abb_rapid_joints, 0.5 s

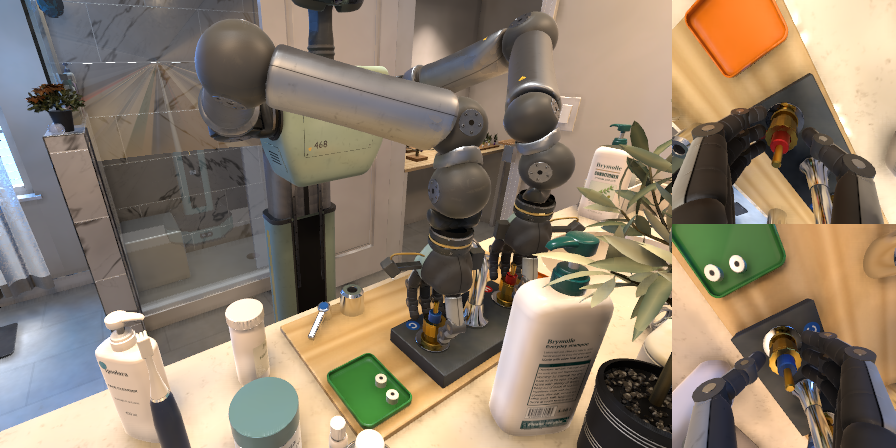R joints 109 18 -115 87 -71 23 -1, 560 -93 83, -7 3 -100, -93 35 8, 42, tips 0 -30 145, 23 28 147, 0 29 147, -23 28 146. L joints 116 13 -128 88 -64 29 -53, 562 110 84, -7 5 -100, 81 -58 -9, 41, tips 0 30 145, 23 -28 147, 0 -29 146, -23 -28 147. Torso joints 756. Base. Camera 863 -468 467, -77 48 -41, 53 85 -1
T_ROB_R: MoveAbsJ [108.7,18.1,-115.5,87.3,-71.0,23.0,-1.2], vmax, fine, tool0;
T_ROB_R: g_MoveTo 41.6;
T_ROB_R: Set_thumb [0.0,-30.5,144.8];
T_ROB_R: Set_index [23.0,28.1,146.6];
T_ROB_R: Set_middle [0.0,28.8,146.6];
T_ROB_R: Set_ring [-23.0,27.7,146.4];
T_ROB_L: MoveAbsJ [115.9,12.9,-127.9,88.3,-63.6,29.1,-53.5], vmax, fine, tool0;
T_ROB_L: g_MoveTo 41.2;
T_ROB_L: Set_thumb [0.0,30.1,144.7];
T_ROB_L: Set_index [23.0,-28.1,146.7];
T_ROB_L: Set_middle [0.0,-28.8,146.5];
T_ROB_L: Set_ring [-23.0,-28.3,146.6];
Set_torso [756.0];
Set_base [0.0,0.0,0.0];

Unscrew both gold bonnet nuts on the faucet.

T_ROB_R: MoveAbsJ [105.6,23.8,-109.3,92.7,-71.8,15.5,62.1], vmax, fine, tool0;
T_ROB_R: g_MoveTo 41.3;
T_ROB_R: Set_thumb [0.0,-31.3,144.7];
T_ROB_R: Set_index [23.0,27.9,146.6];
T_ROB_R: Set_middle [0.0,28.8,146.8];
T_ROB_R: Set_ring [-23.0,27.4,146.3];
T_ROB_L: MoveAbsJ [117.6,12.6,-128.4,93.0,-62.3,23.9,-111.8], vmax, fine, tool0;
T_ROB_L: Set_index [23.0,-27.9,146.4];
T_ROB_L: Set_middle [0.0,-28.7,146.7];
T_ROB_L: Set_ring [-23.0,-28.8,146.5];
Set_base [0.2,0.0,0.0];
